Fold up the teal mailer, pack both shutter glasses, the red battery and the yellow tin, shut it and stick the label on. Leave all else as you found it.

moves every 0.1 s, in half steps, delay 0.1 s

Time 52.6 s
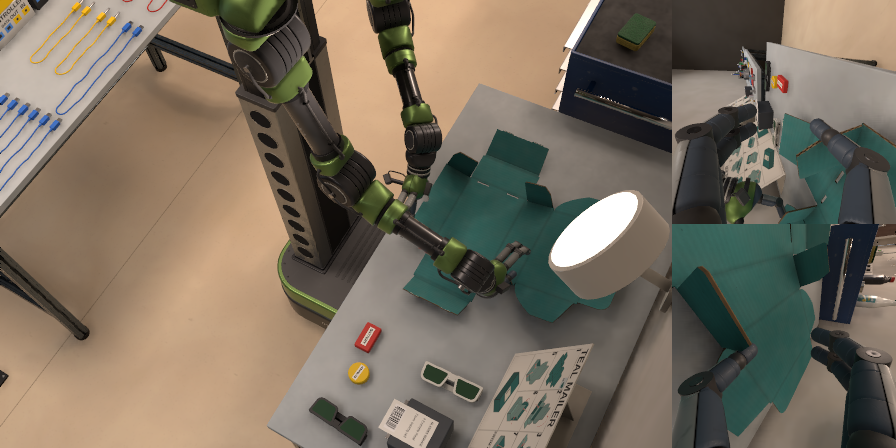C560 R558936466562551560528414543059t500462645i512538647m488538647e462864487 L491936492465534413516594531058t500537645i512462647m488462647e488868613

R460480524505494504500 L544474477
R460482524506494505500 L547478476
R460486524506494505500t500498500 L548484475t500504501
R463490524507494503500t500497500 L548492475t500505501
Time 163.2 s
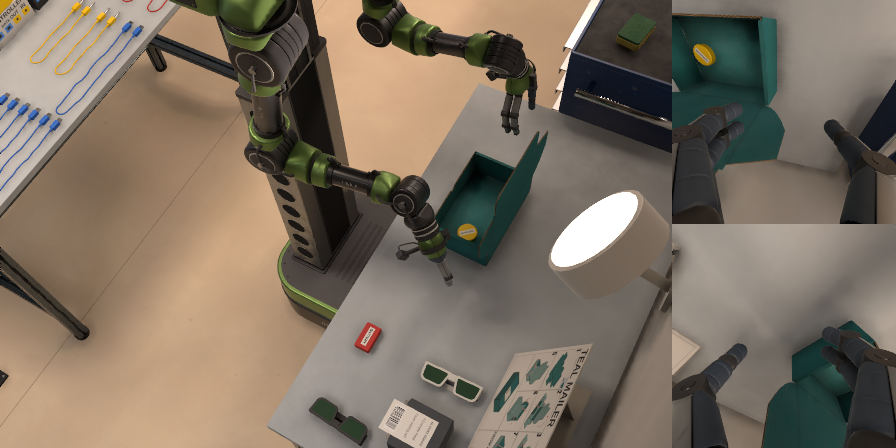C560 R512929455514599500471504596083t500450645i512549647m488549646e425868511 L570909555510595470556520581090t500554646i512447646m488447647e484869605

R491540344502572504500 L506488515
R491540344502570507500 L504490514
R491538347503566510500 L504490514
R491536354504560511500 L504490514
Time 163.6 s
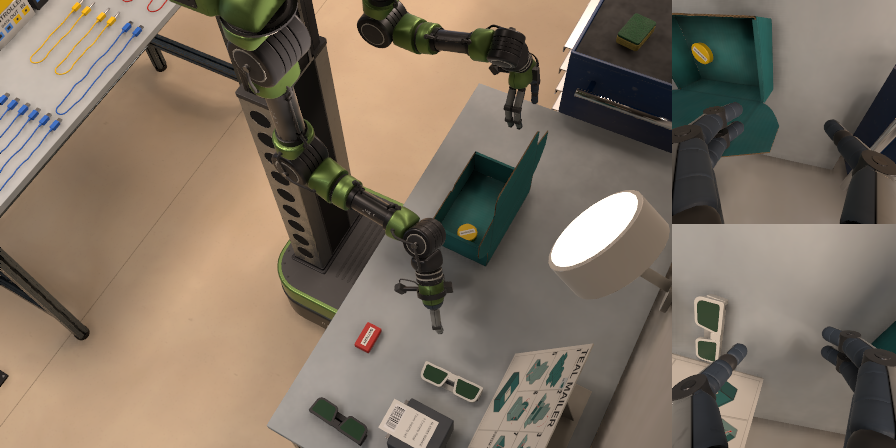C560 R510936429511599498513501599083t500450645i512549647m488549646e442869500 L571907558510595470556520581090t500554646i512447646m488447647e484869605

R493532371504552511500 L506490512
R494526393503542512500 L504490514
R494518421503530512500 L506490515
R494510449503520510500 L504492514
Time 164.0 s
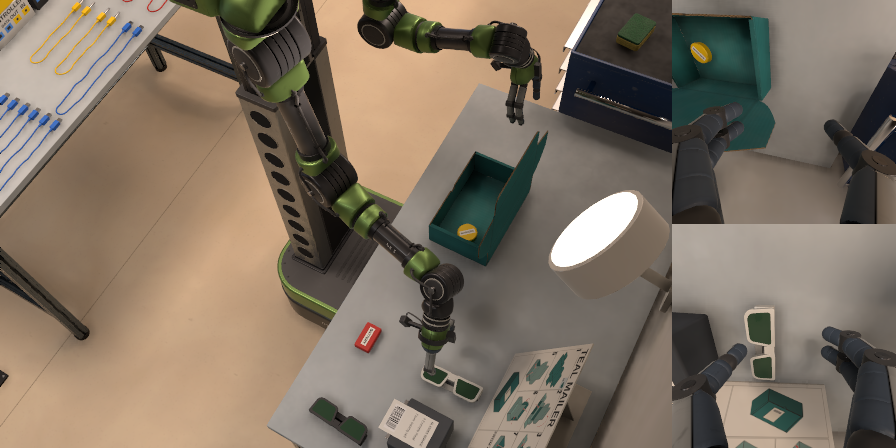C560 R509942408504600499541499591083t500450645i512549647m488549646e457864483 L572906560510595470556520581090t500554646i512447646m488447647e484869604

R496504473 L504494511
hold
L499498504
hold
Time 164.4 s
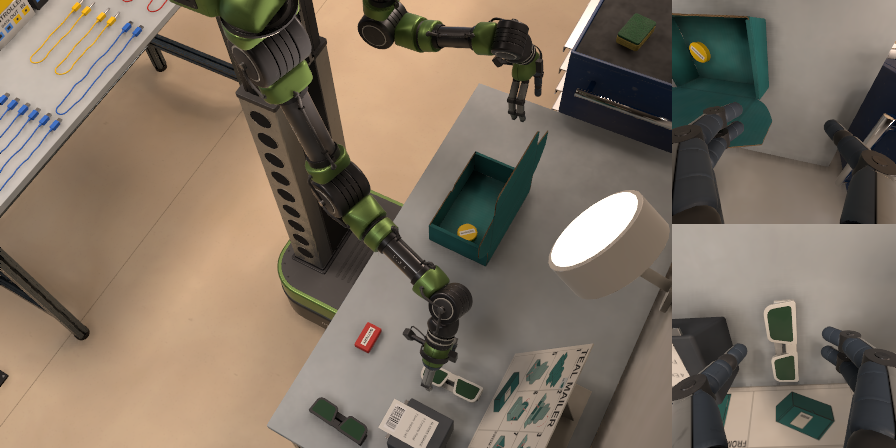C560 R508943403501600500547500589083t500450645i512549647m488549646e459862479 L573905561510595470556520581090t500554646i512447646m488447647e484869604

hold
R498542499500502500500t500509500i500492500m500491500
R498580496t500513500i500488500m500488500
R497586498t500512500i500488500m500488500
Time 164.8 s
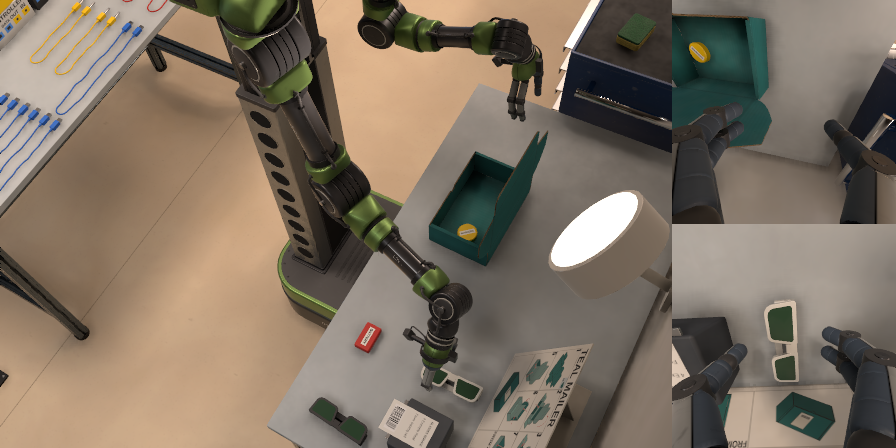C560 R508947403501600500547500588075t500454645i512546647m488545647e462861477 L573905561510595470556520581090t500554646i512447646m488447647e484869604

R498562499t500512500i500488500m500488500
R499534502t500512500i500488500m500488500
R498518503t500512500i500488500m500488500
Rt500512500i500488500m500488500
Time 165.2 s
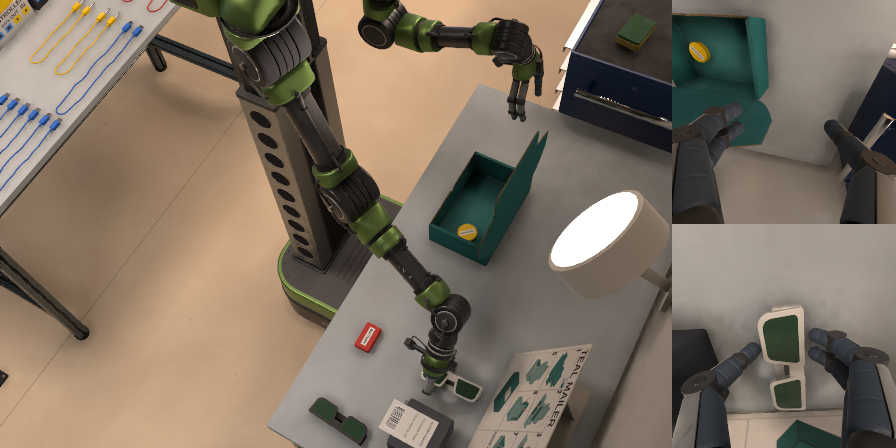C560 R508957402500600500547500588045t500469645i512531647m488531647e465858473 L573905561510595470556519581090t500554646i512447646m488447647e484869604

R498502503t500501500i500499500m500499500
Rt500507497i500495498m500495498
Rt500514495i500490497m500490497
Rt500519493i500486496m500486496
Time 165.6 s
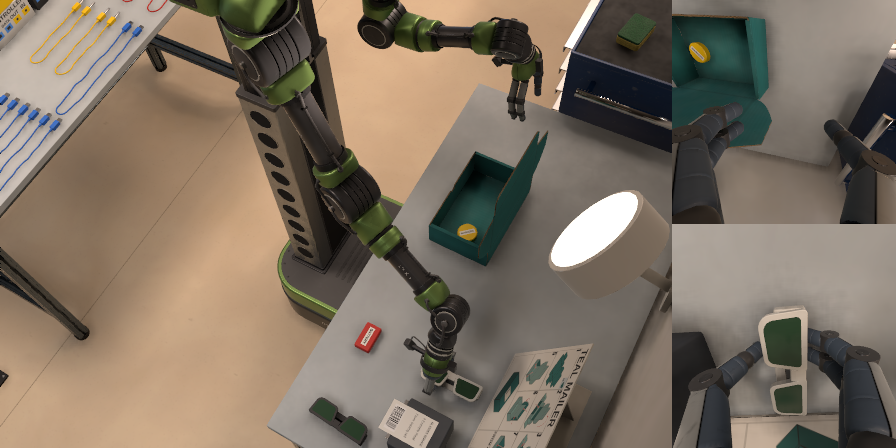C560 R508958403501600500547500588040t500471646i512528647m488528647e465858473 L573905561510595470556520581090t500554646i512447646m488447647e484869604

hold
Rt500516495i500485496m500485496
Ri500485496m500484496
R499496502
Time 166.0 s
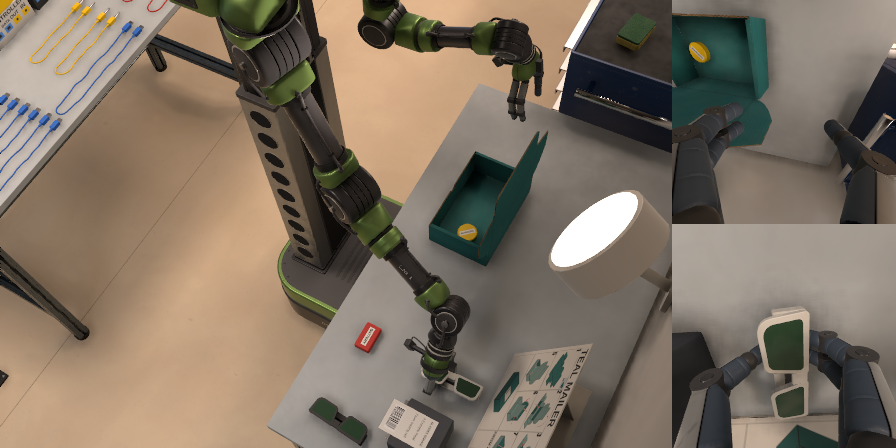C560 R508958402501600500547500588031t500477643i512525646m488525646e465858473 L573905561510595470556519581090t500554646i512447646m488447647e484869604

Rm500485496
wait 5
R499494502
R499478502
R499454502
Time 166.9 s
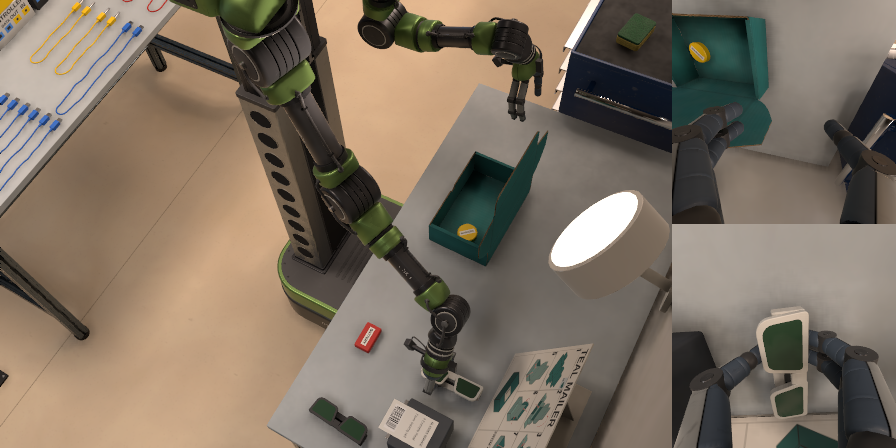C560 R508958402501600500547500588031t500477644i512525646m488525646e465859473 L573905561510595470556519581090t500554646i512447646m488447647e484869604

R497426500
R496410502
R498428503
hold
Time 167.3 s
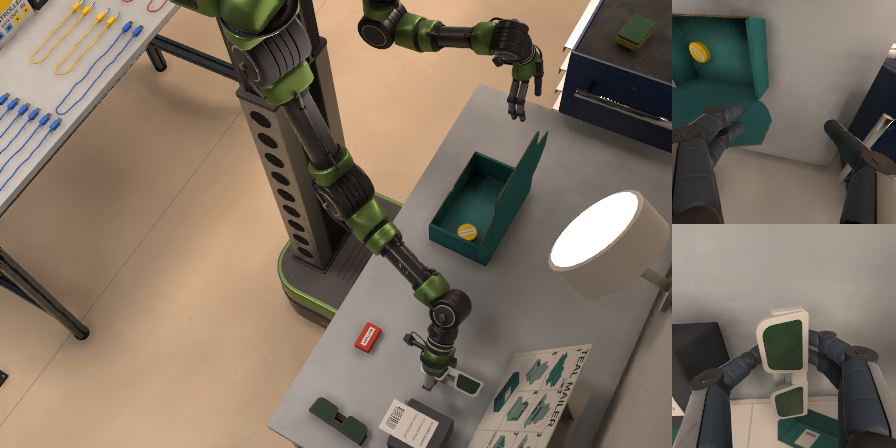C560 R508946402501600499547500588031t500477644i512525646m488525646e460862479 L573905561510595470556519581090t500554646i512447646m488447647e484869604

hold
hold
hold
hold
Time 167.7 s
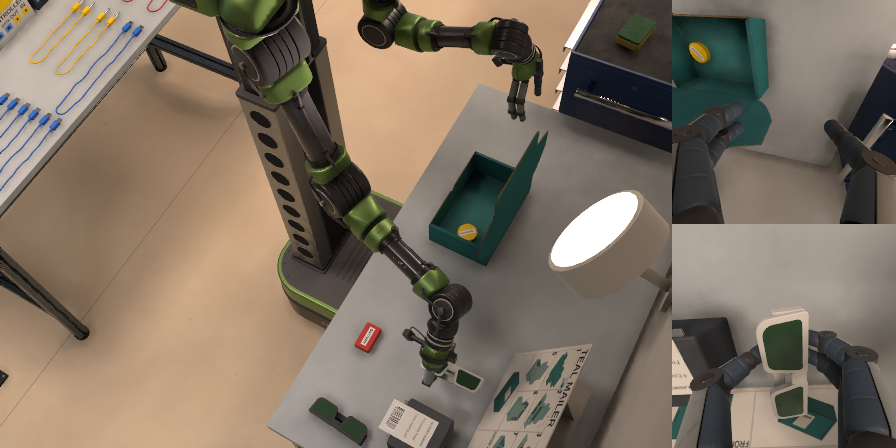C560 R508943402501600500547500588031t500477644i512525646m488525646e460862479 L573905561510595470556519581090t500554646i512447646m488447647e485869604

R489486545500494500500
R482474590500486500500
R475466631500478500500
R472460647500474500500
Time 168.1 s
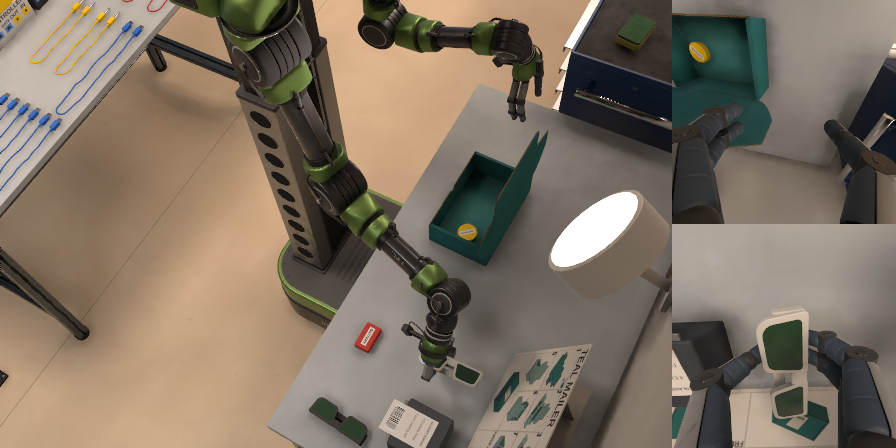C560 R507941411500600500543500590031t500477644i512525646m488525646e452866489 L573905561510595471556519581090t500554646i512447646m488447647e484869604

R473458652500472500500
R472460654500472500500
R473460652501474498500
R473462652503474500500
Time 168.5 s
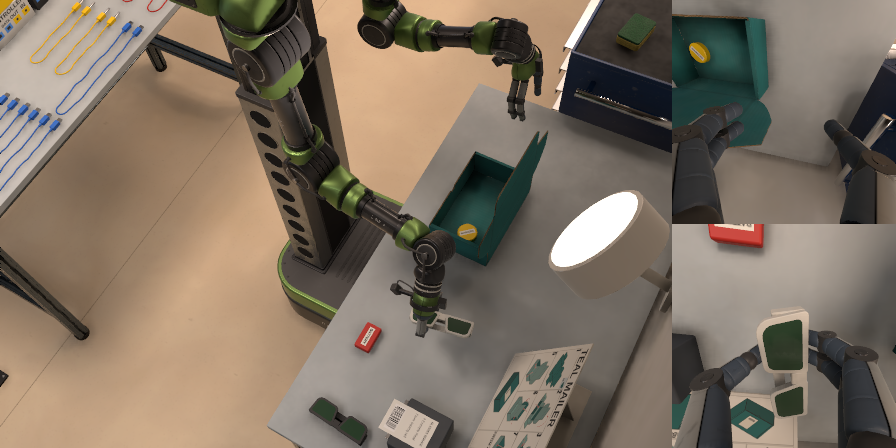C560 R502934436500600499528501596031t500477644i512525646m488525646e435869505 L573905562510595470556520581090t500554646i512447646m488447647e485869604

R475460654503474500500
R479462655502472501500
R495466654502472501500t500515496m500485495
R515474651503472500500
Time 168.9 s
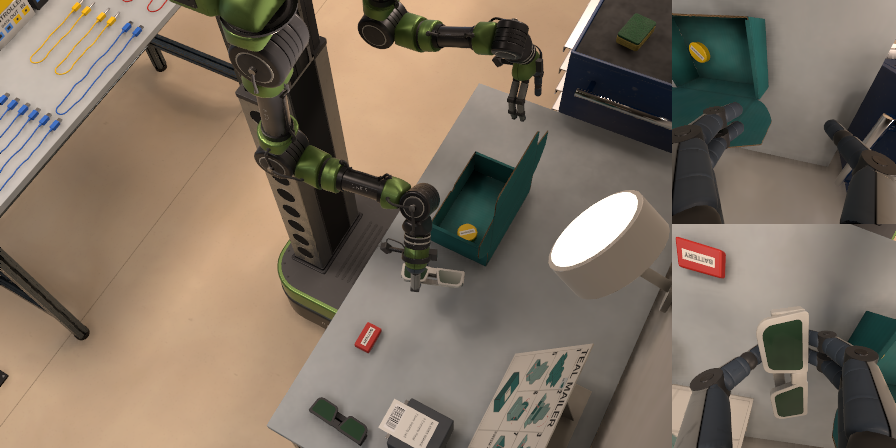C560 R499928462500600499513501599031t500477644i512525646m488525646e419867511 L573905561510595470556520581090t500554646i512447646m488447647e485869604

R546486644503474500500
R574498635503474500500
R597506626503474500500
R608510617503474500500
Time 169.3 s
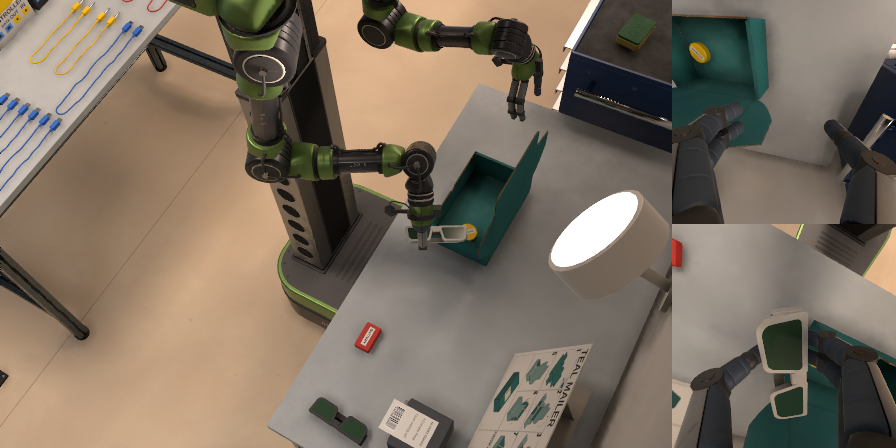C560 R507925486500600499498501600031t500476644i512524646m488524646e422868505 L573905561510595470556519581090t500554646i512447646m488447647e485869604

R614512614503474500500
R615516612501472498500
R610532609501472498500
R602552600501474498500
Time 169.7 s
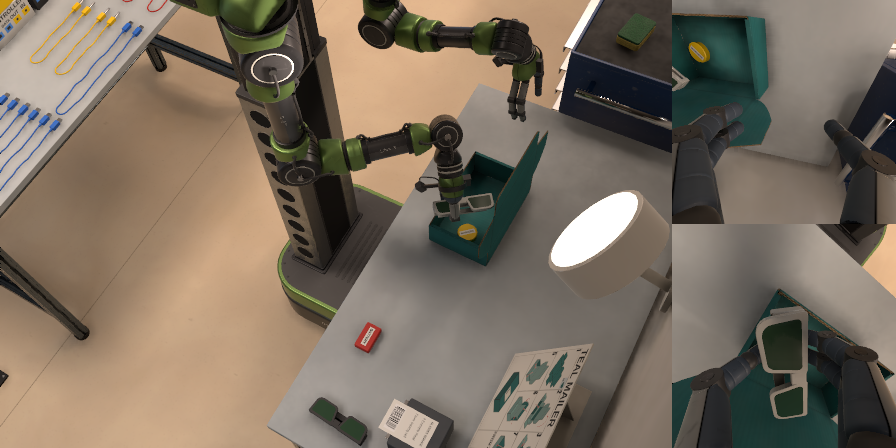C560 R526928505500600499482501598031t500476644i512524646m488524646e441869506 L573905561510595470556519581090t500554646i512447646m488447647e485869604

R577582577501478498500
R551602551501482498500
R526602526
R510584510
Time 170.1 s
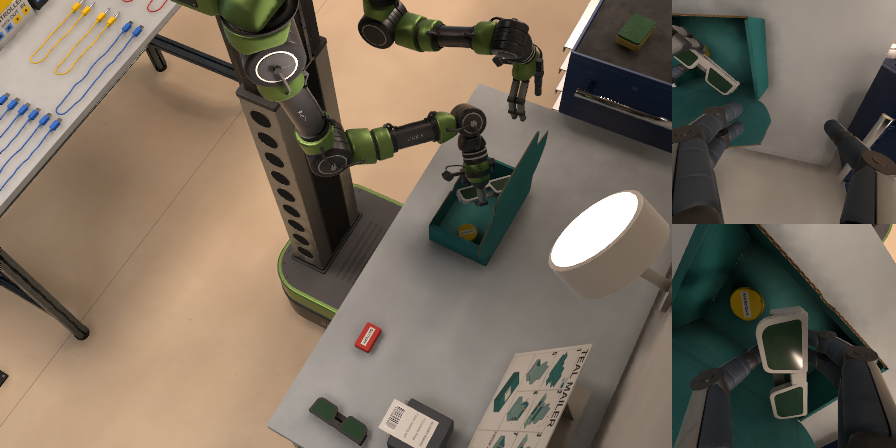C560 R539942517500600499470501595031t500476644i512524646m488524646e454867511 L573905562510595470556520581090t500554646i512447646m488447647e485869604

R500564503501498498500
R499548502
R497540500
R498532499
